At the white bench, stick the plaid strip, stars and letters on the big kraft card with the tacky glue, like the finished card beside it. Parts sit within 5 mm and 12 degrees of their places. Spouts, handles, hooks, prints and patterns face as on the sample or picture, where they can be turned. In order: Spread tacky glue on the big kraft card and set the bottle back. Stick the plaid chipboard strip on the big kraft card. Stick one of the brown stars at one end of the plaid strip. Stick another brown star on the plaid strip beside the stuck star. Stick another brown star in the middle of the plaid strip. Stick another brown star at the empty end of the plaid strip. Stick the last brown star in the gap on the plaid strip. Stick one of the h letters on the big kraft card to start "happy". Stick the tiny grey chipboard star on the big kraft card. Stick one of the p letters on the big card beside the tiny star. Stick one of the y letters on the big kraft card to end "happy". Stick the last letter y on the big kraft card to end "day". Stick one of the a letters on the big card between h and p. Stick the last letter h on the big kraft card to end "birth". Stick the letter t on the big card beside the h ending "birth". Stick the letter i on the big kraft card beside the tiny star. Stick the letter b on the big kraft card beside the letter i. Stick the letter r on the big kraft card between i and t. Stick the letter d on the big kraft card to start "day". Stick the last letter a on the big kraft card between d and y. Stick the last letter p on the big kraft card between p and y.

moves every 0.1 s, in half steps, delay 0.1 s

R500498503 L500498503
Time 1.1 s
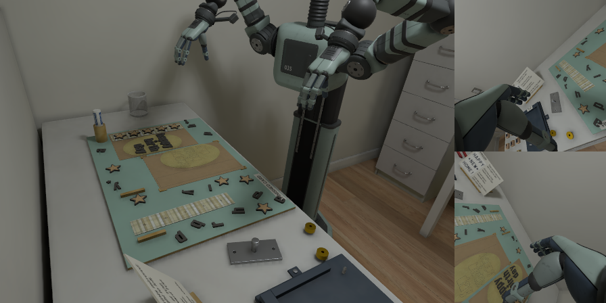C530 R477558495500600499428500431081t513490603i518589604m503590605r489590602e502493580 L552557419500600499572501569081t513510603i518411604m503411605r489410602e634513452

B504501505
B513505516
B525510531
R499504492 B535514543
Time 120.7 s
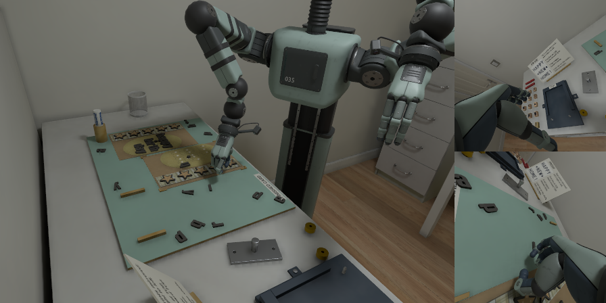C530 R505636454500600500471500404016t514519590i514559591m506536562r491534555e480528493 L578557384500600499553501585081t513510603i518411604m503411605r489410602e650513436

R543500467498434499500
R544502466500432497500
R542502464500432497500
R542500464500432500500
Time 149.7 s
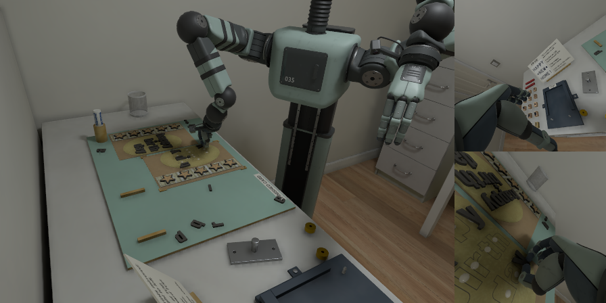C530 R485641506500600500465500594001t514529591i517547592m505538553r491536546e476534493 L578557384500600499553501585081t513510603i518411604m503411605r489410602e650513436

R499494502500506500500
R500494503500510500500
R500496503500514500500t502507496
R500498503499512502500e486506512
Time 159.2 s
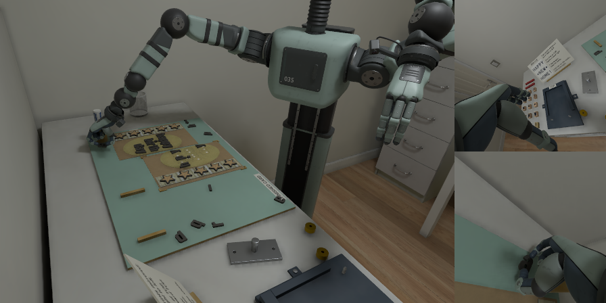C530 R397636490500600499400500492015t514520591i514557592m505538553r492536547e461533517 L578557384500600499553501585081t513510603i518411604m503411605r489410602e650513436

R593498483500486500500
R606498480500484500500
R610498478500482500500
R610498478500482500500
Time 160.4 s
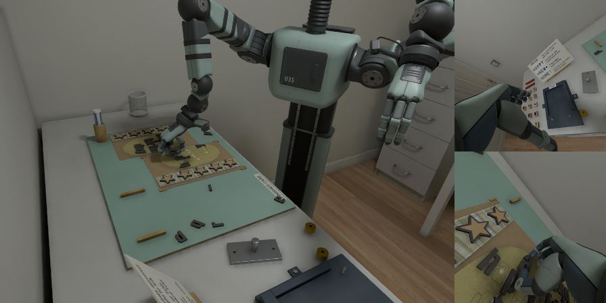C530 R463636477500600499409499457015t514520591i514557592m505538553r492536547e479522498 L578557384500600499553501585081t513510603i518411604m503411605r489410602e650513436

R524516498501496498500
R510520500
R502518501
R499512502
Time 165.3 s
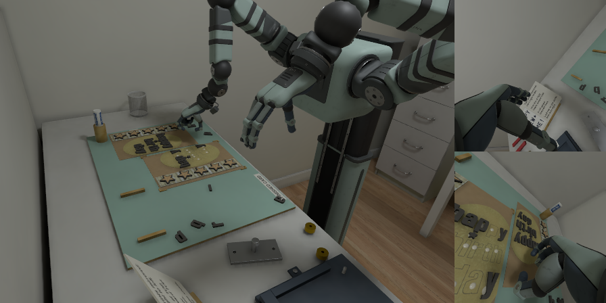C530 R471628510499600500400499507022t513515590i513563592m505537562r492534555e497514522 L520557374499600500588501547081t513510603i518411604m503411605r489410602e608513382

hold
hold
hold
R498500506500492500500t500502500i500497499
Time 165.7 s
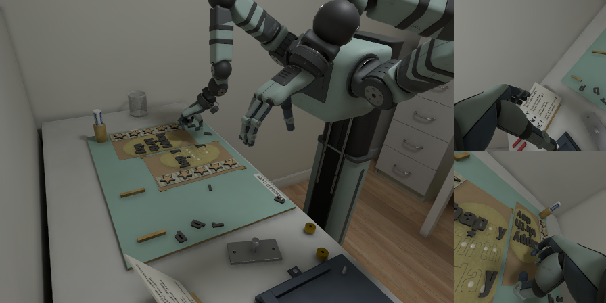C530 R471628510499600500400499506022t513515590i513563592m505537562r492534555e497514522 L520557374499600500588501547081t513510603i518411604m503411605r489410602e608513383

R495502514500480500500
R490506523498468499500t501510498i502490496m500500499r500500499
R487508530498460499500t500502500i500498500m500500501r500500501
R483508535500454500500t501505499i501495499m500499500r500500499e498512622
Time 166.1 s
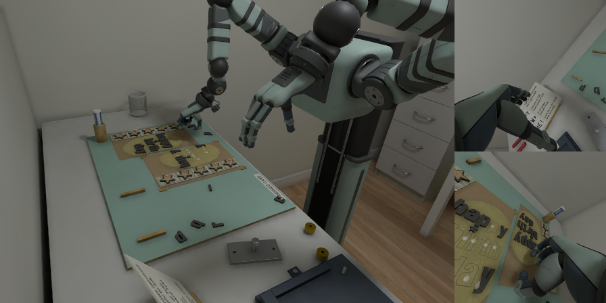C530 R469629513500600500401500489014t514521590i515557590m505537562r492534555e494515540 L520557373499600500588501547081t513510603i518411604m503411605r489410602e608513383

R482506537500448500500t500498501i499503502m500500501r500500501e509518617
R481506535500442500500t500498501e516524615
R479508537500438500500
R479508541500434500500
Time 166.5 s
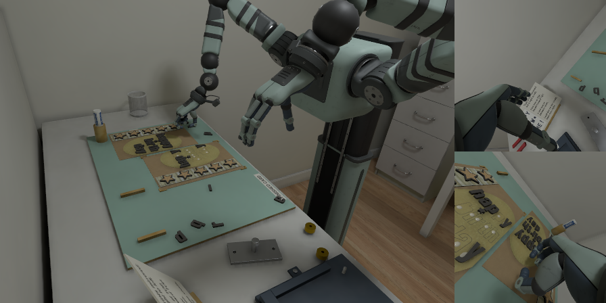C530 R465631521500600500413500451015t514520590i514559591m505537562r492534556e497519564 L520557374499600500588501547081t513510603i518411604m503411605r489410602e608513383

R477508543499432502500
R487508543499434502500
R504510544500434500500
R514510544500434500500
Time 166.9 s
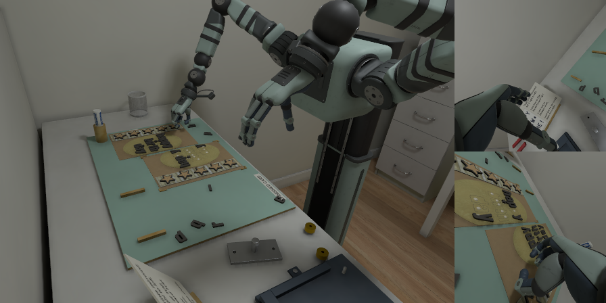C530 R461633530499600499447499415016t514519591i514559592m505537563r492534556e499524571 L520557374499600500588501547081t513510603i518411604m503411605r489410602e608513383

R520508546500434500500
R523508545500436500500
R522510544501436498500
R520508540501440498500
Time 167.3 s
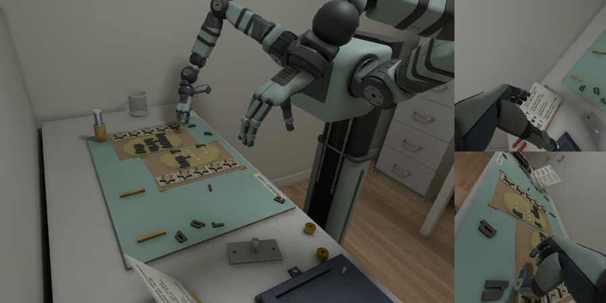C530 R465635540499600499494499400016t514519591i514559592m505537563r492534556e496528570 L520557374499600500588501547081t513510603i518411604m503411605r489410602e608513383

R519506535500450500500
R517504528500460500500
R511504521500470500500
R509502514500478500500
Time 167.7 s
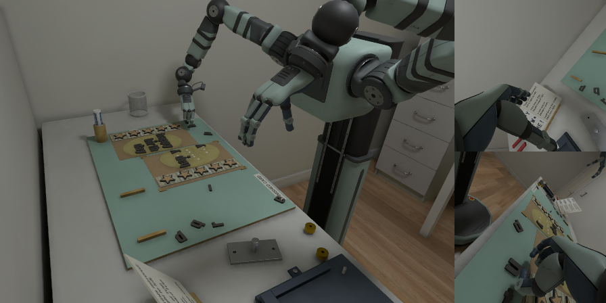C530 R468637547499600499529499404016t514519591i514559592m505537563r492534556e494531568 L520557374500600500588501547081t513510603i518411604m503411605r489410602e608513383

R506500509501486498500
R504500505501492498500
hold
R503498500
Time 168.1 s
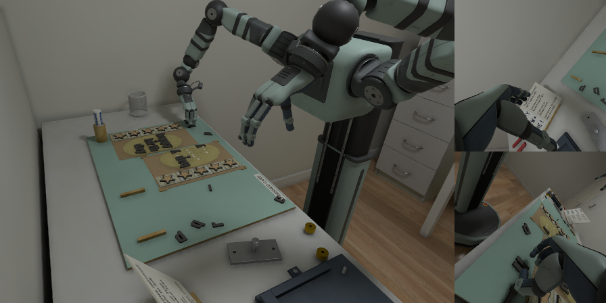C530 R469637549500600499538499408016t514519591i514559592m505537563r492534556e493531567 L520557374499600500588501547081t513510603i518411604m503411605r489410602e608513383

hold
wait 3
R502498497
hold
hold
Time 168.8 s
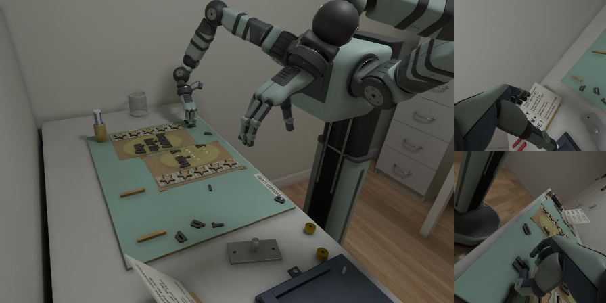C530 R469637549500600499538499408016t514519591i514559592m505537563r492534556e493531567 L520557374500600500588501547081t513510603i518411604m503411605r489410602e608513383

R503500500
R502508501
R502518501499502502500
R502522501
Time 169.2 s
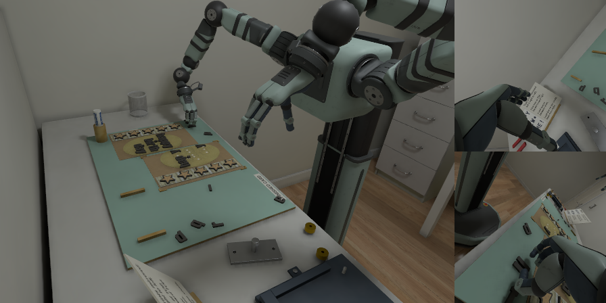C530 R469639549500600499538499407016t514519591i514559592m505537563r492534556e492533567 L520557374499600500588501547081t513510603i518411604m503411605r489410602e608513383

R503520500500502500500
R503514500
R503510500
hold
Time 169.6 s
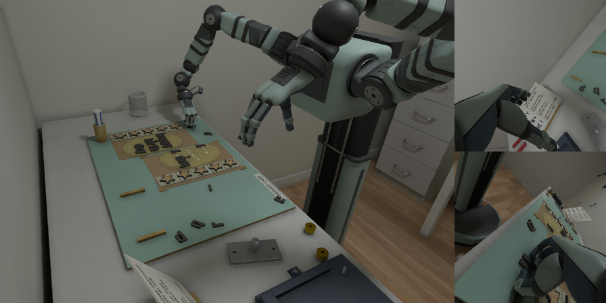C530 R469643549500600499537499407016t514519590i514559591m505537563r492534556e491536567 L520557374500600500588501547081t513510603i518411604m503411605r489410602e608513383

hold
Ri500501501
hold
Rt500502500i500499501
Rt501505500i501496501
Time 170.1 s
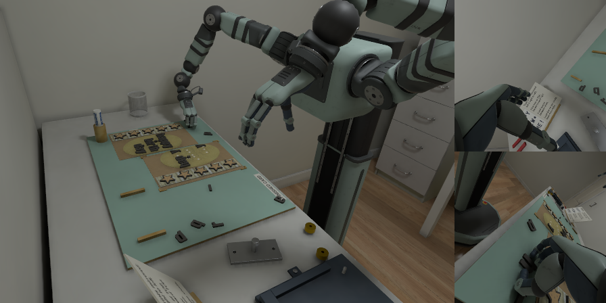C530 R469643549500600499537499407016t514519590i514559591m505537563r492534556e491536567 L520557374499600500588501547081t513510603i518411604m503411605r489410602e608513383

hold
Ri500495500
Rt500502500i500495500
Rt500502500i500495500
